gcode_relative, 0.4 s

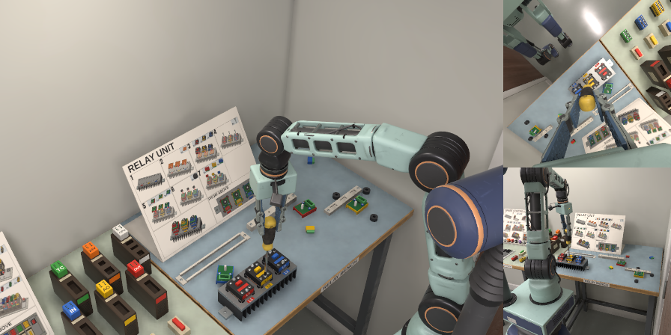R 454 150 271, 2 -2 -100, 34 94 -1, 31. Base. Camera -337 883 1382, 58 -49 -65, -62 -78 4

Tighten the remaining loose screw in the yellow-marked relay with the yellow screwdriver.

G91 G1 X-0.2 Y0.2 Z-3.9 A0.0 B0.0 C0.0 S22.1
